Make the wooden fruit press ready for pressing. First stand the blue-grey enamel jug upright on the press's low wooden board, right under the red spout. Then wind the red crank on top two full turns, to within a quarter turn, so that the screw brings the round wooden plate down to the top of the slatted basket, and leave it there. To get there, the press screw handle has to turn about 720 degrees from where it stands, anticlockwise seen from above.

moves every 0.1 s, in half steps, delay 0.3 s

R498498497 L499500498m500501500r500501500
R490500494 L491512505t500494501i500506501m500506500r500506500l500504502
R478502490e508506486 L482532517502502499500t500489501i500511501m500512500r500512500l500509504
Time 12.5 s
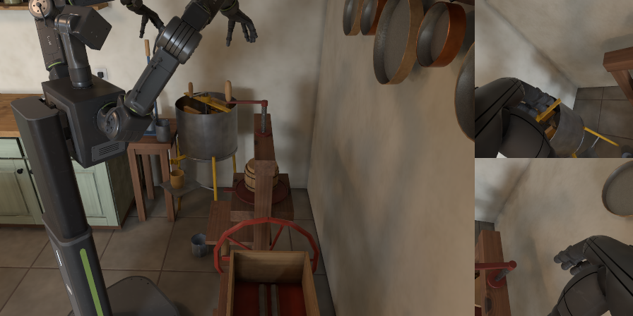C529 R502568581500600500573500568081t513490603i518589604m503590605r489590602l476588586e463549497 L415572633500600500427500431080t513510603i518411604m503410605r489410602l476412586e324547614

R460506484e507508473 L468562536504506495500t500489501i500513501m500512500r500512500
R442510476e501506462 L454592551505508492500t500488500i500511500m500512500r500512500
R432512471e492500456 L443612564507510491500t500488500i500511500m500511500r500511500l501507502
R423514469e486498453 L436624568507510491500t500493500i500502500m500502500r500506500l501507502
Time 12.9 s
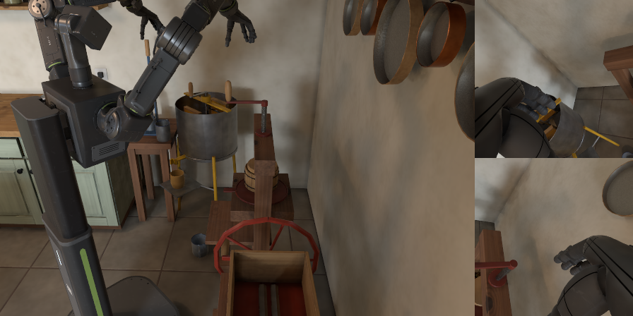C529 R500568580500600500573500569081t513490603i518589604m503590605r489590602l476588586e463549496 L414574635500600500427500431070t513503605i518420606m503419605r489419602l476418589e323547615

R422514467e482496455 L439628569507510491500t501478497i500511499m500506499r500505500l500508502
R422516467e486500457 L441630565508510493500t500498500i500502500m500503500r500502500l500505501
R424518466e498508462 L448632561508512493500t501485498i500510499m500507499
R424518466 L452632556508512493500t499508501i500498500m500501500
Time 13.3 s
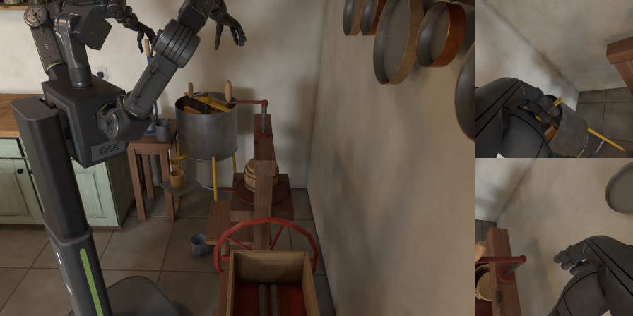C529 R490570577500600500573500568081t513490603i518589604m503590605r489590602l476588586e462550490 L406591645505600503424506435049t513491605i518429606m503429605r490430602l477426591e312558622

R426516465 L458634551508510493500
R426514465 L462636546507508491500
R431514466 L473628537507508491500t500504500i500498500e484736544
R439512471 L485614525506506494500e504732530
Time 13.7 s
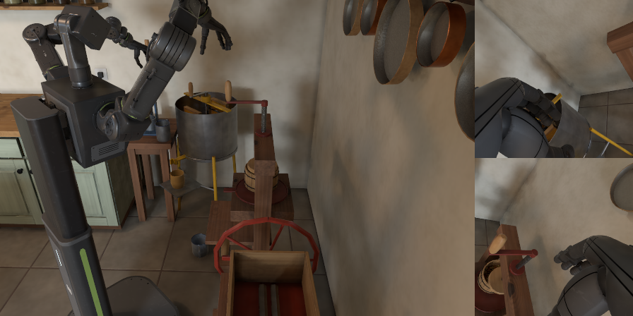C529 R479573572500600500573500569081t513490603i518589604m503590605r489590602l476588586e461550483 L398611655509599506421511440035t513482604i518436605m503434605r490432602l477430592e301576630

R455508480e499504487 L491598517504506495500e510688508
R476506487 L492588514505504497500e505642488
L494596513504502495500e500624472
L497614514508502493500e496620458
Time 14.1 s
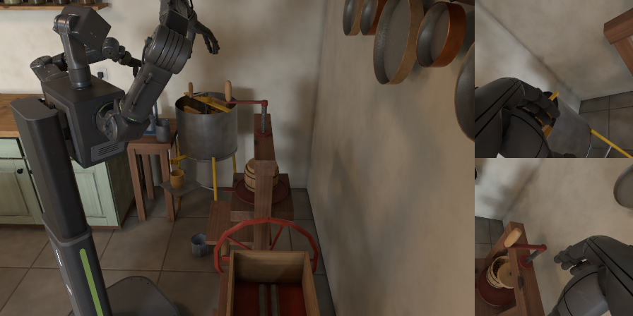C529 R468575568500600500573500568081t513490603i518589604m503590605r489590602l476588586e459551478 L394630661514599509419517444043t512489605i518433605m503433605r490432602l477430592e297609637

R497498495 L503636517507504491500
L512650521508506490500
L524652525507506491500
L536648530507504491500
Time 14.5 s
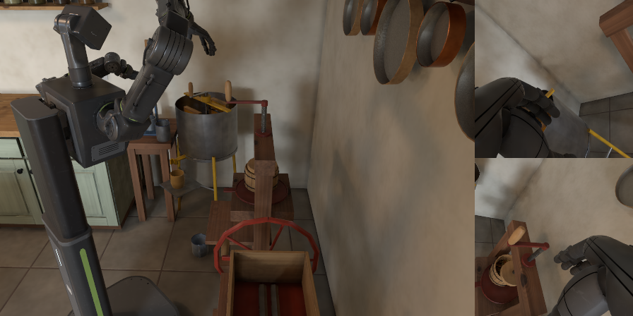C529 R466576567500600500573500568081t513490603i518589604m503590605r489590602l476588586e460551477 L394645664518598511418521446043t512489605i518433605m503433605r490432602l477430592e297631635

L548640534506504494500
L559632540504502495500
L568624543504502495500
L575618548
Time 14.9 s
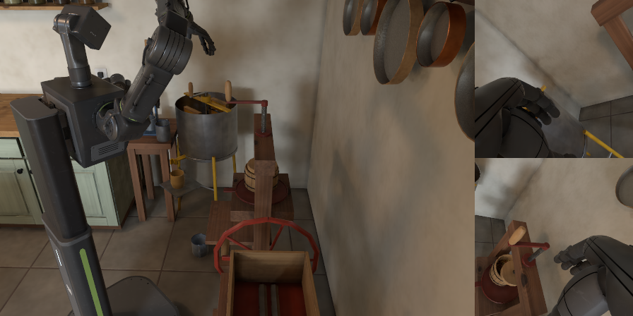C529 R466576567500600500573500569081t513490603i518589604m503590605r489590602l476588586e460551477 L398668668523597513418526449043t512489604i518433605m503433605r490432602l477430592e298645628

L583616553
L589614556503502498500
L596612559
L597610561503502498500
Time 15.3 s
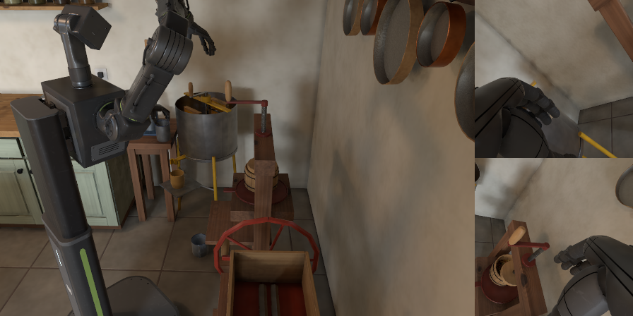C529 R466576567500600500573500569081t513490603i518589604m503590605r489590602l476588586e460551477 L408688676525596514418528450043t512489604i518433605m503433605r490432602l477430592e308656627

L590600558
L579586551503500498500
R498500497 L557562538
L532534523503498498500
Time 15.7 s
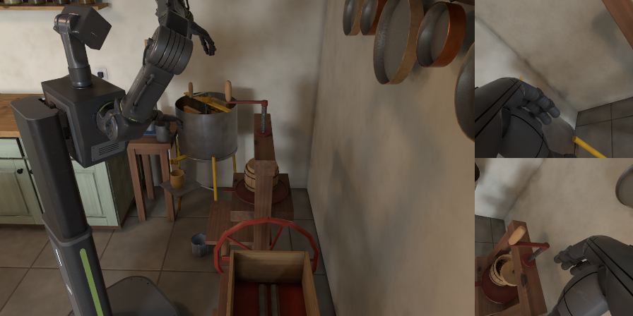C529 R466576567500600500573500569081t513490603i518589604m503590605r489590602l476588586e460551477 L422706685526596514418529451043t512489604i518433605m503433605r490432602l477430592e325665628

hold
L503502505
hold
hold
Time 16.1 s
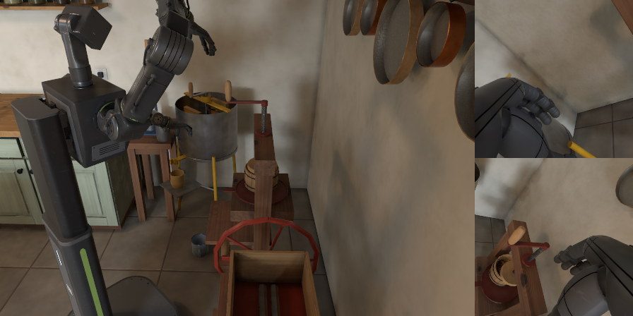C529 R466576567500600500573500569081t513490603i518589604m503590605r489590602l476588586e460551477 L431716690526595515418530452043t512489604i518433605m503433605r490432602l477430592e340667630

hold
hold
hold
R497498495 L499496498
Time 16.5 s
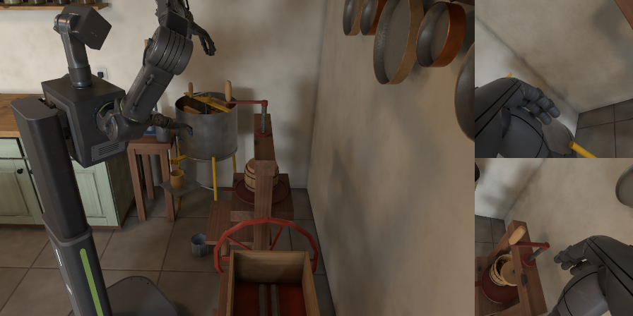C529 R466576567500600500573500569081t513490603i518589604m503590605r489590602l476588586e460551477 L431716691527595516418531452043t512489604i518433605m503433605r490432602l477430592e341667630

hold
hold
hold
hold
R499500498
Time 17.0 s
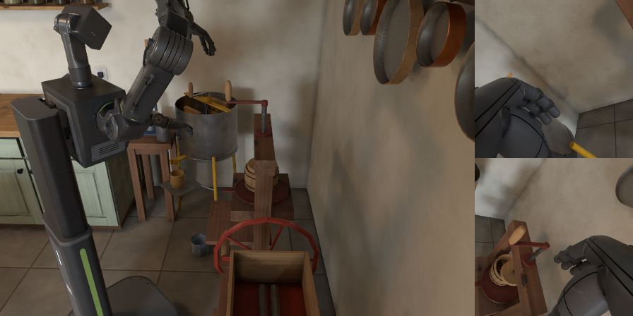C529 R466576566500600500573500569081t513490603i518589604m503590605r489590602l476588586e460551477 L431716691527595516418531452043t512489604i518433605m503433605r490432602l477430592e341667630

R499506498e501508502 L498504497e502508499
R498514497e501516502 L498512497e502518499
R498524497e501528502 L498524497e502528499
R498534497e501538502 L499534498e503536501
R499544498e501546502 L499544498e501546502
R499554498e501554502 L499552498e503552501
R499562498e503558501 L499560498e504558500
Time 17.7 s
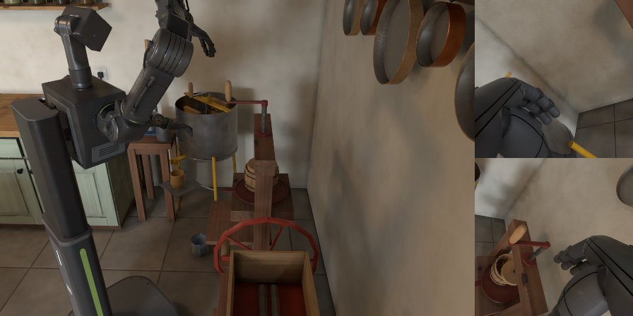C529 R466578566500600500573500569081t513490603i518589604m503590605r489590602l476588586e460553477 L431717691527595516418531452043t512489604i518433605m503433605r490432602l477430592e341669630

R499568498e504562500 L499566498e506558499
R498568497e504562500 L499566498e506558499
R498562497e503560501 L499562498e504558500
R498558497e501558502 L499558498e503558501
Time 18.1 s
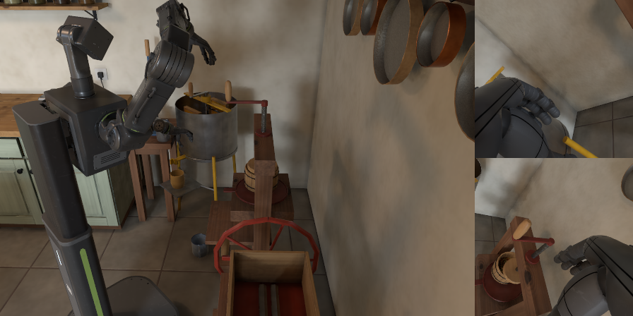C529 R466585566500600500573500569081t513490603i518589604m503590605r489590602l476588586e460560477 L431725691527595516418531452043t512489604i518433605m503433605r490432602l477430592e341676630

R499558498e501558502 L499558498e503558501
R499556498e499558503 L497554499e501558502
R499556498e501558502 L497556499e503558501
R499554498e501558502 L499554498e503558501
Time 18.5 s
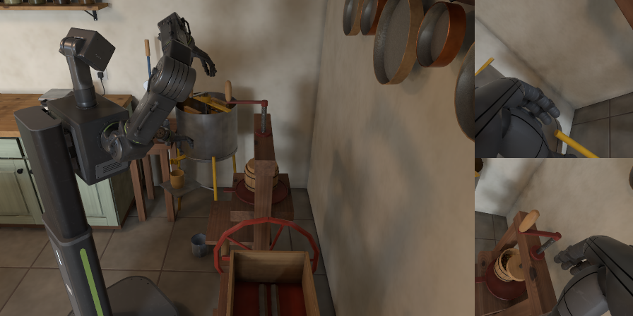C529 R466595566500600500573500569081t513490603i518589604m503590605r489590602l476588586e460569477 L431735691527595516418531452043t512489604i518433605m503433605r490432602l477430592e342685629

R498558497e501558502 L499558498e503558501
R498558497e501558502 L499556498e503558501
R498558497e501558502 L499556498e503558501
R499554498e501558502 L499554498e503556501
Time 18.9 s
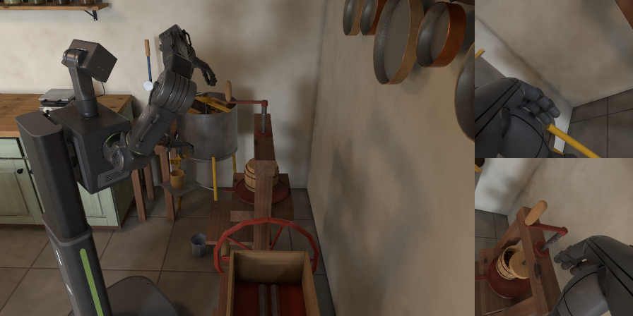C529 R466604566500600500573500569081t513490603i518589604m503590605r489590602l476588586e460578477 L431744691527595516418531452043t512489604i518433605m503433605r490432602l477430592e342694629

R499554498e499556503 L499554498e503556501
R499554498e499556503 L499554498e503556501
R499556498e499556503 L500554500e503556501
R499556498e501558502 L499554498e501556502
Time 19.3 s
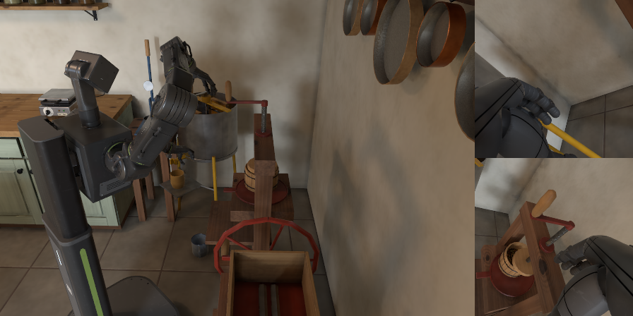C529 R466613566500600500573500569081t513490603i518589604m503590605r489590602l476588586e460587477 L431753691527595516418531452043t512489604i518433605m503433605r490432602l477430592e342702629

R499558498e501558502 L499558498e503558501
R499558498e501558502 L499556498e503558501
R498556497e501558502 L499556498e503558501
R498558497e501558502 L499556498e503558501
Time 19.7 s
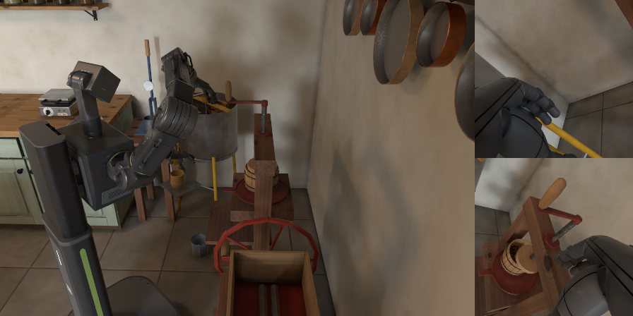C529 R466621566500600500573500569081t513490603i518589604m503590605r489590602l476588586e460596477 L431761691527595516418531452043t512489604i518433605m503433605r490432602l477430592e342711629

R498556497e501558502 L499556498e503558501
R499558498e501558502 L499556498e503558501
R499554498e499558503 L499554498e501558502
R499558498e501560502 L499558498e503558501
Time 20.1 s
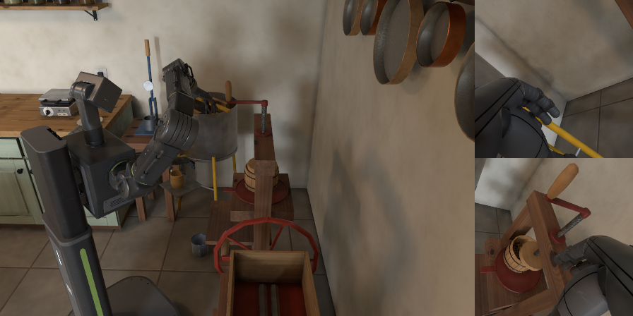C529 R466630566500600500573500569081t513490603i518589604m503590605r489590602l476588586e460604477 L431770691527595516418531452043t512489604i518433605m503433605r490432602l477430592e342720629

R499558498e501558502 L500558500e503558501
R499556498e501558502 L500556500e503558501
R499556498e501558502 L500554500e503558501
R499556498e501558502 L499554498e501558502
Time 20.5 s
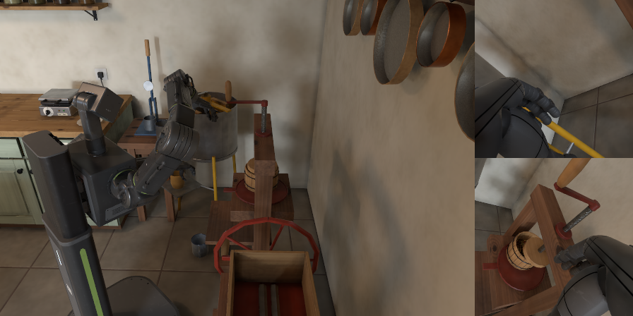C529 R466639566500600500573500569081t513490603i518589604m503590605r489590602l476588586e460613477 L431779691527595516418531452043t512489604i518433605m503433605r490432602l477430592e342729629

R498556497e501558502 L499554498e501558502
R498558497e501558502 L499556498e501558502
R499556498e501558502 L499556498e503558501
R499554498e499556503 L499554498e501558502
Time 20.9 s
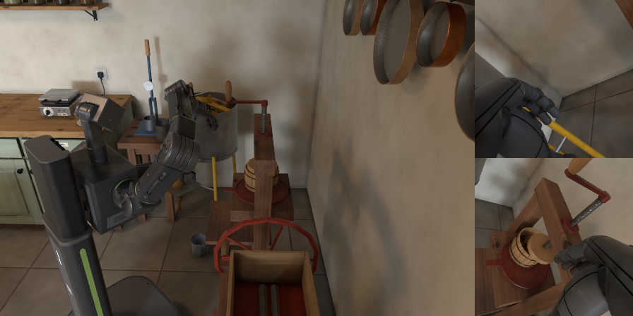C529 R466648566500600500573500569081t513490603i518589604m503590605r489590602l476588586e460622477 L431787691527595516418531452043t512489604i518433605m503433605r490432602l477430592e342737630

R499548498e498556504 L499546498e498558501
R499538498e497548502 L499538498e498550501
R499528498e498536504 L499528498e498538501
Le501522502
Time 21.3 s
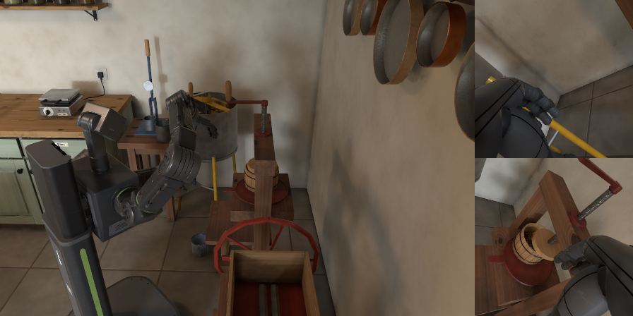C529 R466656566500600500573500569081t513490603i518589604m503590605r489590602l476588586e460631477 L431796691527595516418531452043t512489604i518433605m503433605r490432602l477430592e342746630

hold
R498504497
hold
hold
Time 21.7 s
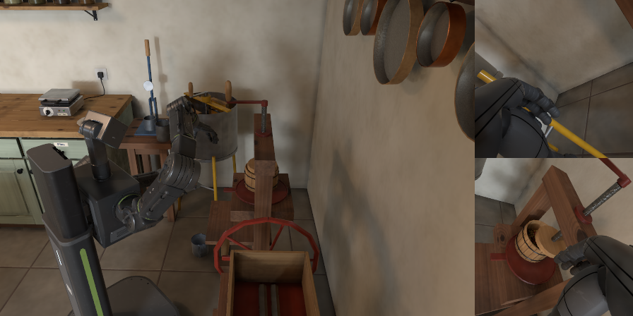C529 R466661566500600500573500569081t513490603i518589604m503590605r489590602l476588586e460637477 L431801691527595516418531452043t512489604i518433605m503433605r490432602l477430592e341753630

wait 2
R499504498 L500504500
R499512498e501512502 L500510500e503512501
R499522498e501522502 L500520500e503522501
R499532498e499534503 L499530498e500534500
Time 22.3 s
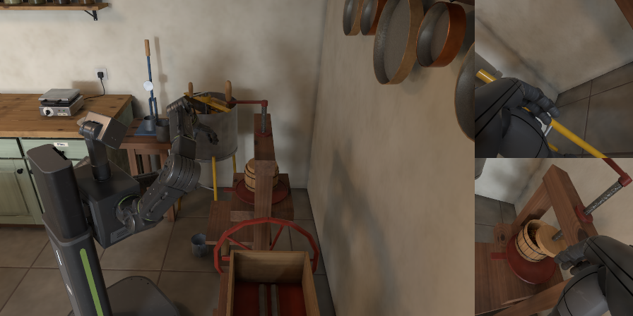C529 R466662566500600500573500569081t513490603i518589604m503590605r489590602l476588586e460638477 L431802691527595516418531452043t512489604i518433605m503433605r490432602l477430592e341753630

R499540498e499542503 L499540498e500542500
R499550498e501550502 L499550498e502550499
R499558498e503556501 L499558498e504556500
R499568498e504560500 L499568498e506558499
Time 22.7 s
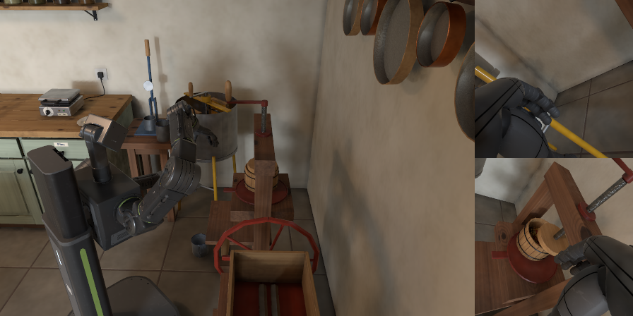C529 R466665566500600500573500569081t513490603i518589604m503590605r489590602l476588586e460640477 L431805691527595516418531452043t512489604i518433605m503433605r490432602l477430592e341756630

R499568498e504560500 L500568500e506558499
R499564498e503560501 L500562500e504558500
R499558498e501558502 L500558500e503558501
R499556498e501558502 L499556498e501558502
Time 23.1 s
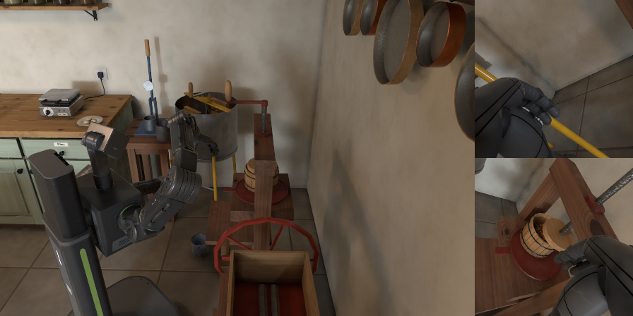C529 R466674566500600500573500569081t513490603i518589604m503590605r489590602l476588586e460648477 L431814691527595516418531452043t512489604i518433605m503433605r490432602l477430592e342764630

R499556498e501558502 L499556498e501558502
R499556498e501558502 L499554498e500558500
R499558498e501558502 L500556500e503558501
R499556498e501558502 L500556500e503558501
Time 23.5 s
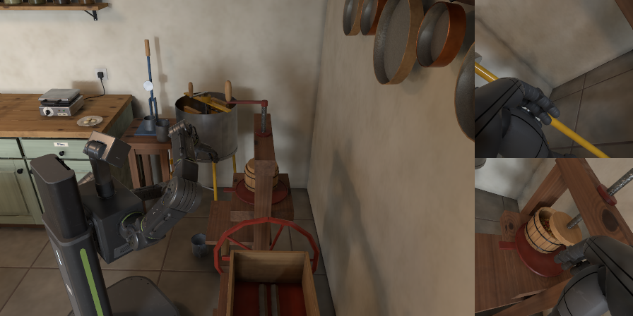C529 R466684566500600500573500569081t513490603i518589604m503590605r489590602l476588586e460657477 L431824691527595516418531452043t512489604i518433605m503433605r490432602l477430592e342772630

R499560498e501558502 L500558500e503558501
R499558498e501558502 L499556498e502558499
R499558498e501558502 L499556498e500558500
R499556498e501558502 L499554498e500558500
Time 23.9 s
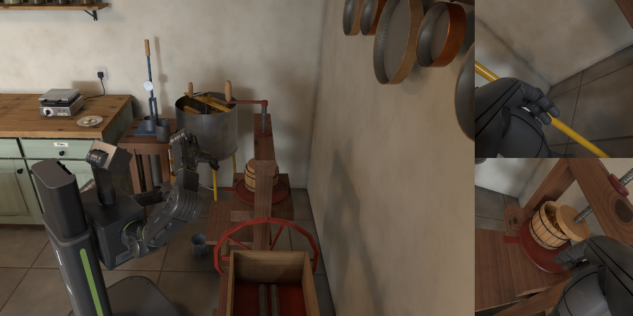C529 R466693566500600500573500569081t513490603i518589604m503590605r489590602l476588586e460666477 L431832691527595516418531452043t512489604i518433605m503433605r490432602l477430592e342781630

R499554498e499558503 L499554498e501558502
R499554498e498558501 L500554500e501558502
R499558498e500560500 L500558500e503560501
R499558498e500560500 L500558500e503560501
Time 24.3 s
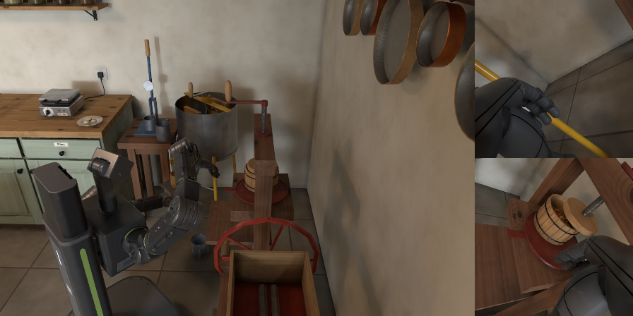C529 R466702566500600500573500569081t513490603i518589604m503590605r489590602l476588586e460675477 L431841690527595516418531452043t512489604i518433605m503433605r490432602l477430592e342790630

R499562498e501560502 L499560498e502560499
R499558498e501558502 L499558498e502558499
R499556498e501558502 L499556498e502558499
R499554498e501556502 L500554500e501556502
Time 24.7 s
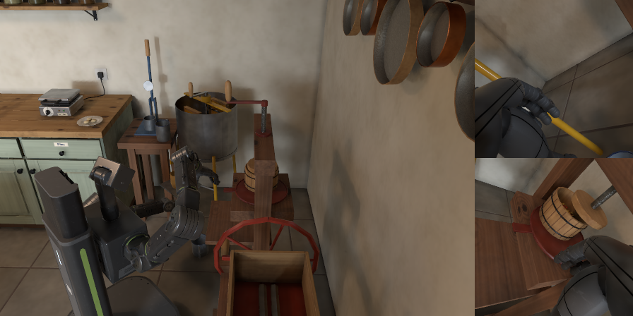C529 R466710566500600500573500569081t513490603i518589604m503590605r489590602l476588586e460684477 L431850691527595516418531452043t512489604i518433605m503433605r490432602l477430592e342799630

R499556498e501558502 L500556500e501556502
R499558498e501558502 L500556500e501558502
R499558498e501558502 L500558500e502560499
R499558498e501558502 L500556500e502560499
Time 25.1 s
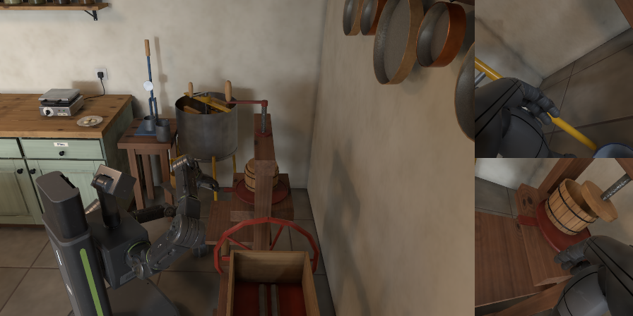C529 R466719566500600500573500569081t513490603i518589604m503590605r489590602l476588586e460692477 L431859690527595516418531452043t512489604i518433605m503433605r490432602l477430592e342808629

R499556498e499558503 L499556498e500558500
R499556498e501558502 L499556498e500558500
R499556498e501558502 L499556498e500558500
R499558498e501558502 L500556500e503558501
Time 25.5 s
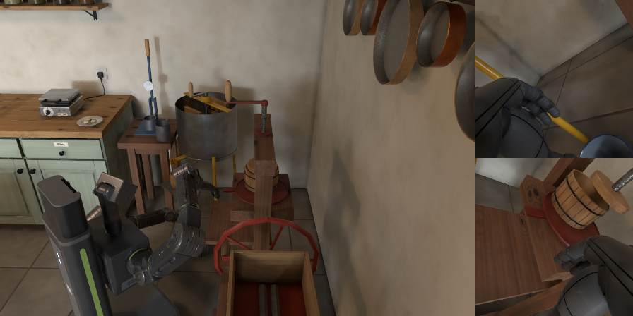C529 R466728566500600500573500569081t513490603i518589604m503590605r489590602l476588586e460701477 L431868691527595516418531452043t512489604i518433605m503433605r490432602l477430592e342816630

R499558498e500558500 L500556500e501558502
R499558498e498558501 L500556500e501558502
R499554498e498558501 L500554500e500558500
R500548500e498556504 L500548500e498558501
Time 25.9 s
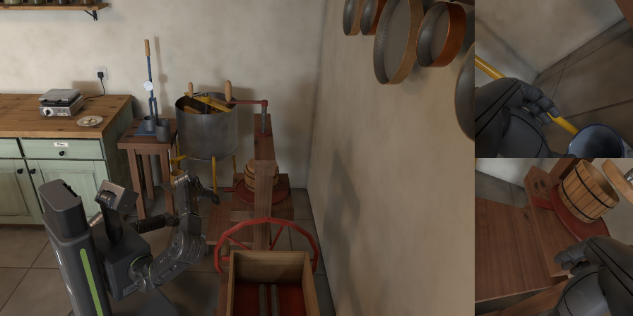C529 R466737566500600500573500569081t513490603i518589604m503590605r489590602l476588586e460710477 L431876690527595516418531452043t512489604i518433605m503433605r490432602l477430592e342825630

R500540500e498550504 L500540500e498554501
R499532498e498540504 L499530498e498542501
R497522499e499526503 L499520498e498526501
Le500514500
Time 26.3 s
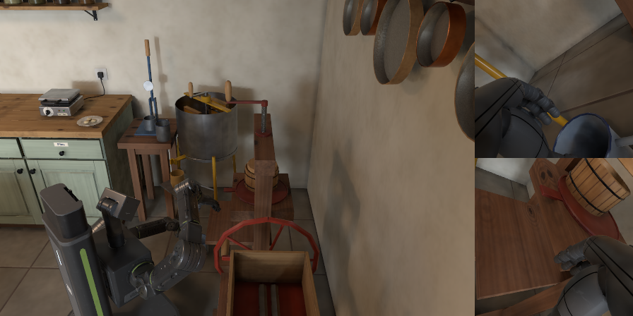C529 R466745566500600500573500569081t513490603i518589604m503590605r489590602l476588586e460719477 L431885691527595516418531452043t512489604i518433605m503433605r490432602l477430592e342834630

hold
R499502498
hold
hold
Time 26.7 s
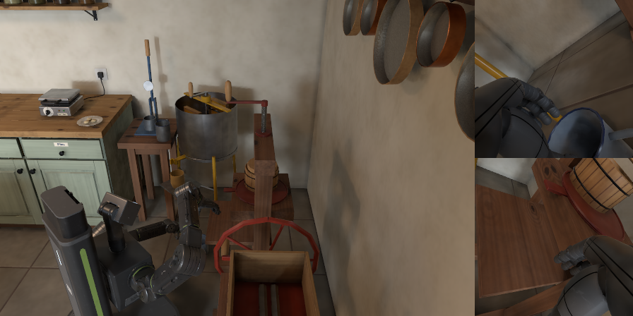C529 R466748566500600500573500569081t513490603i518589604m503590605r489590602l476588586e460724477 L431888691527595516418531452043t512489604i518433605m503433605r490432602l477430592e341839630

L497516499t500498500i500501500r500501500l500501500
L494534501t501490499i500505500m500502500r500504500l500504500
L491558501t500498500i500501500m500501500
L491574501t501486498i500508499m500504500r500505500l500505500
L493582500500500500500t499500500i500502500m500501500r500502500l500501500
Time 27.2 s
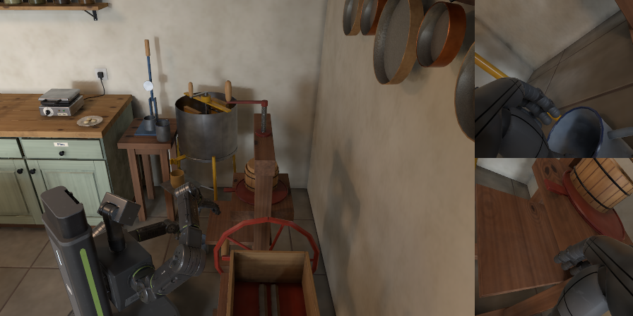C529 R466748566500600500573500569081t513490603i518589604m503590605r489590602l476588586e460724477 L431889691527595516418531452042t513488604i518433605m503433605r490432602l477431592e341840630

L496582500t500498500i500504500m500504500r500504500l500504500
L498572501m500504501
L498560501
L498538501t500492499i500504500m500501500
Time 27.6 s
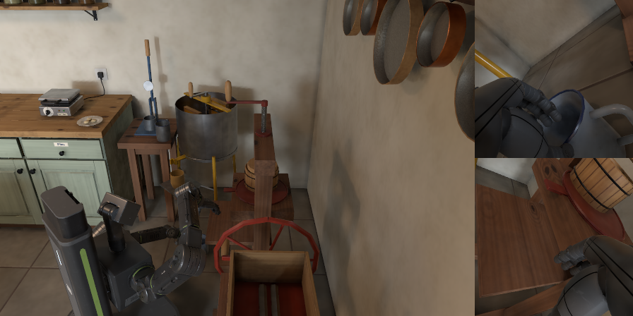C529 R466748566500600500573500569081t513490603i518589604m503590605r489590602l476588586e460724477 L430900690527595515418531452030t513479604i518439605m503435605r490437602l477435592e344840629

Lt501481495i500510498m500503498
Lt500502500i500500501m500501499
Lt500504501i500500501m500502500r500503500l500502500
Lt499509503i500502501m500503501r500505500l500504500
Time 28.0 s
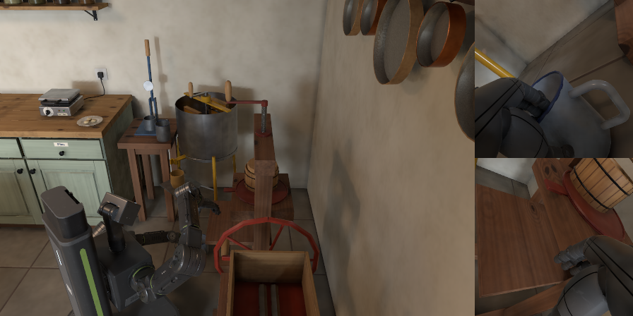C529 R466748566500600500573500569081t513490603i518589604m503590605r489590602l476588586e460724477 L429909691527595515418531452024t513477604i518442605m503439605r490440602l477438592e350841629

Lt500504501i500506500r500505500l500505500
Li500507499m500504500r500505500l500505500
Li500506500m500505500r500505500l500505500
Li500505500m500505500r500505500l500505500
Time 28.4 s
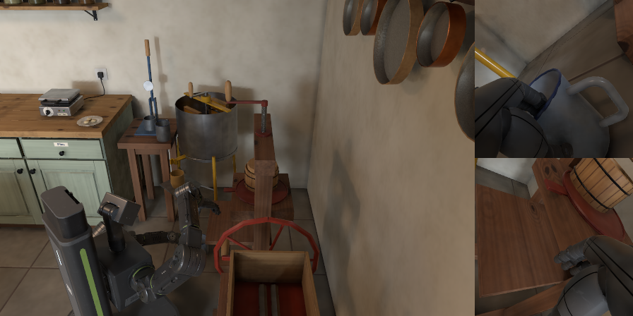C529 R466748566500600500573500569081t513490603i518589604m503590605r489590602l476588586e460724477 L429910691527595516418531452022t513478604i518445606m504442605r490443602l477441592e351841628

Li500505500m500505500r500505500l500501500
Li500506500m500505500r500505500
Li500505500m500505500r500505500
Lm500505500r500505500
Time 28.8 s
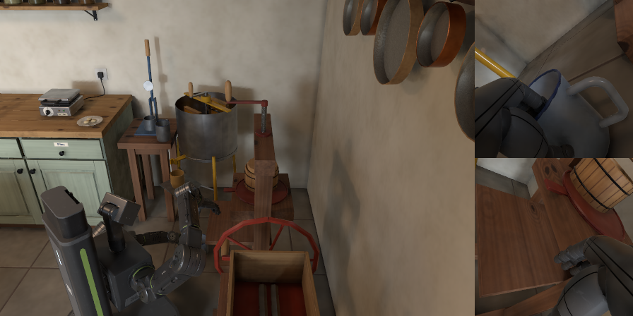C529 R466748566500600500573500569081t513490603i518589604m503590605r489590602l476588586e460724477 L429910691527595516418531452017t513479604i518452606m504448605r490449602l477447592e351841628

Lm500505500r500505500
Lm500505500
Lt500493499i500505498m500500499r500506500l500501500
Lt501479494i499512495m500503497l500502500
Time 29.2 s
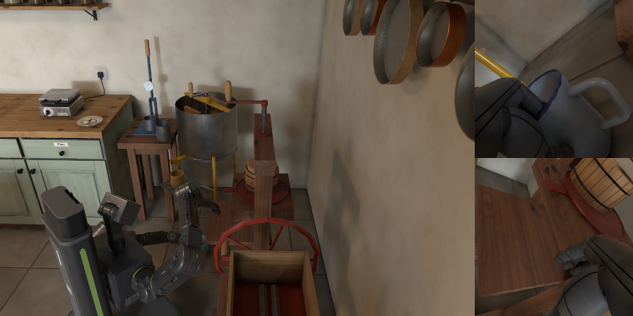C529 R466748566500600500573500569081t513490603i518589604m503590605r489590602l476588586e460724477 L429910691527595516418531452011t513479604i518457606m504454605r490455602l477446592e351841628

Lt504466485i498519490m500506495l500503499
Lt506461477i496522487m501509495r502507496l501503499
L500494500t505464478r502509495l501503499
L500480500t505463478i495526483m500507497
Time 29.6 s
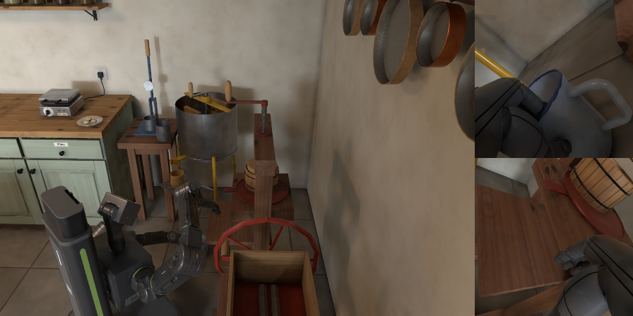C529 R466748566500600500573500569081t513490603i518589604m503590605r489590602l476588586e460724477 L429910691527595516418531452001t513473603i520461604m504457603r489460603l476447592e351841628

L500460500m499507497r501506497
L500434500t505463477
L501414497
L499410498
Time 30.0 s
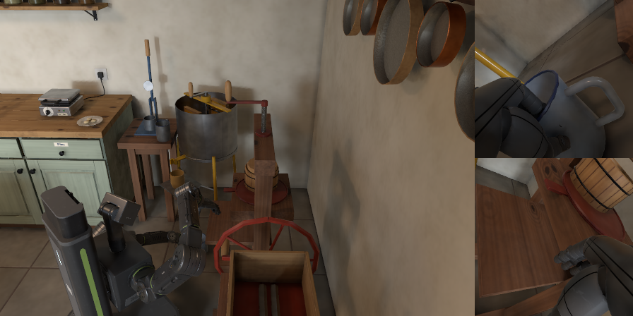C529 R466748566500600500573500569081t513490603i518589604m503590605r489590602l476588586e460724477 L429909691526595516418531452000t514471603i518461605m506462601r489463602l477450591e351840629

L497420499
L498444501
hold
hold
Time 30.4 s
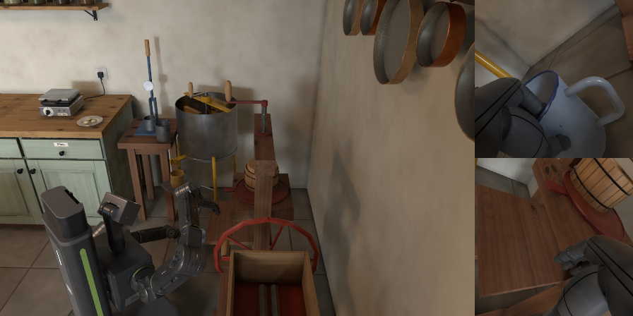C529 R466748566500600500573501569081t513490603i518589604m503590605r489590602l476588586e460724477 L429897691526595516418531452000t514471603i518461605m505462602r490463602l477450591e344839630

hold
hold
hold
L500474493500502500500
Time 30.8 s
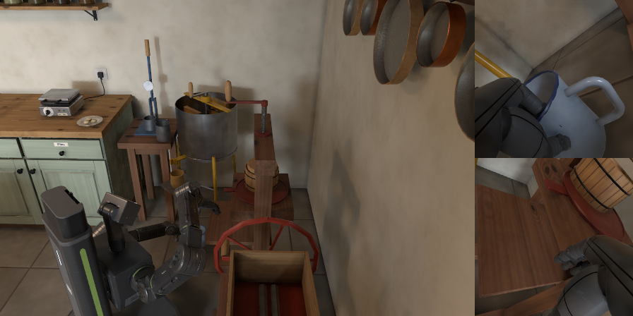C529 R466748566500600500573501569081t513490603i518589604m503590605r489590602l476588586e460724477 L429892691526595516418531452000t514471603i518461605m505462602r490463602l477450591e341839631

L499446487500504500500
L498408478500506500500
L498382469500508500500
L496364465500508500500t504463477m499507496
L496354463500508500500
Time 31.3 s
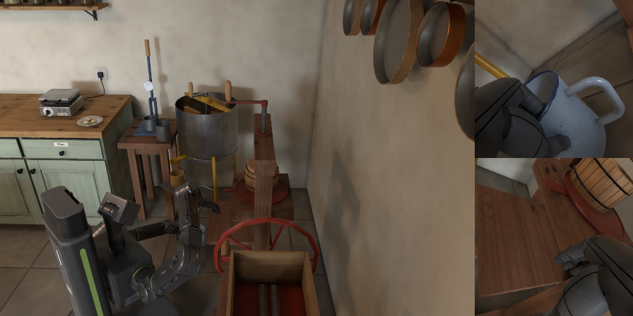C529 R466748566500600500573501569081t513490603i518589604m503590605r489590602l476588586e460724477 L429888690526595515417530452000t514471603i518461605m505462602r490463602l477450591e340838631

L496350463498510501500
L498350462497510499500
L498350462498510501500
L496350463498510501500
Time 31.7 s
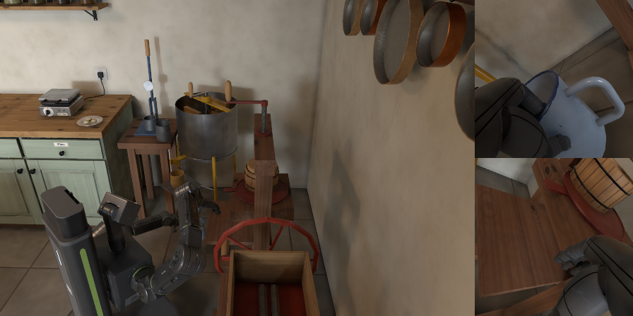C529 R466748566500600500573501569081t513490603i518589604m503590605r489590602l476588586e460724477 L429868685527595514416530456000t514471603i518461605m505463602r490463602l477450591e333835633

L495350461498510501500
L495348461498510501500
L495348461498510501500
L496348463498510501500
